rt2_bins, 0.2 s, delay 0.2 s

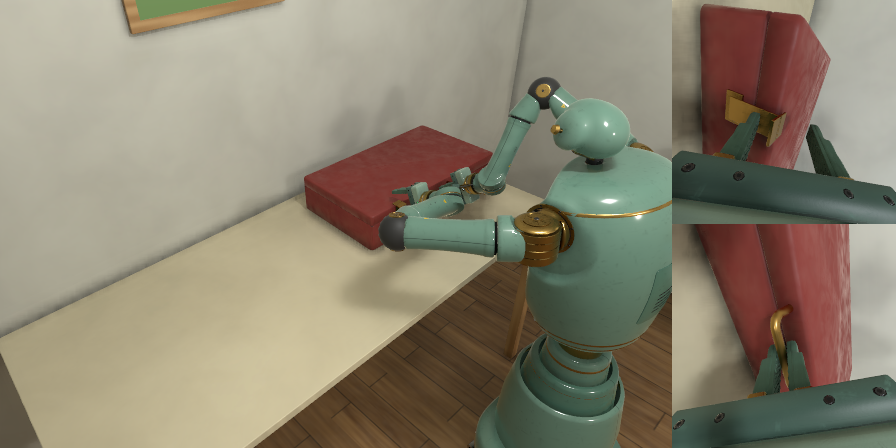R 579 -69 119, 85 -1 -53, 53 0 85, 10. L 600 133 152, 91 0 -41, 41 -1 91, 59. Base. Camera -330 1157 1037, 63 -52 -57, -65 -76 -4

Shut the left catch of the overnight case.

0 128 128 128 128 128 128 238 131 129 128 128 128 128 119 128 128 128
